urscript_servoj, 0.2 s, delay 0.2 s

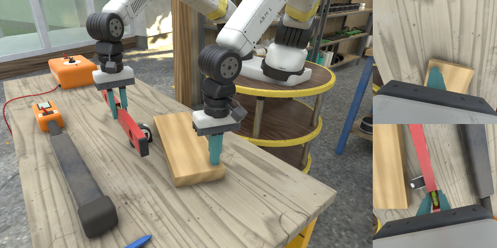R joints -8 59 12 61 -22 64 -58, 740 1 108, 0 0 -100, 99 -13 0, 22. L joints 29 44 18 98 -33 42 -101, 606 310 50, 0 0 -100, 94 -35 0, 0. Camera 972 694 453, -51 -71 -49, -81 59 -2
servoj([-0.1423, 1.0310, 0.2108, 1.0726, -0.3766, 1.1150, -1.0079]) # right
rq_move(204) # right
servoj([0.5117, 0.7594, 0.3218, 1.7115, -0.5759, 0.7322, -1.7640]) # left
rq_move(255) # left

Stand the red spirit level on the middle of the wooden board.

servoj([-0.2670, 0.9318, 0.1802, 1.3091, -0.3545, 0.9958, -0.7414]) # right
rq_move(255) # right
servoj([0.5099, 0.7689, 0.3168, 1.7136, -0.5807, 0.7221, -1.7601]) # left
